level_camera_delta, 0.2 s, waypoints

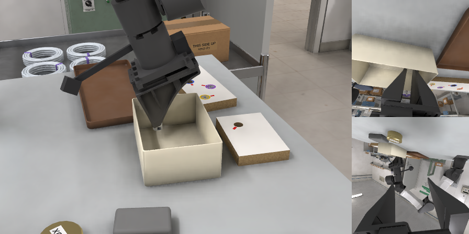R -237 238 257, 34 26 90, -90 37 23, 75. L -38 323 572, 34 94 6, -18 0 98, 14. Camera 363, -1 49 87, 100 1 0

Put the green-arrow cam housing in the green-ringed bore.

R500500500500500500500 L500466500500500499491
